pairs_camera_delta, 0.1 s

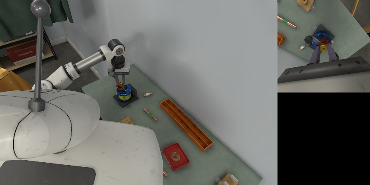R -102 -60 958, 1 67 74, -100 -2 4, 25. Camera 826, -1 -67 -74

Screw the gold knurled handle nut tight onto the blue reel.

position x=+0 y=+0 z=+0 rotation rx=+0.0 ry=+18.0 rz=+20.8 grip=-24
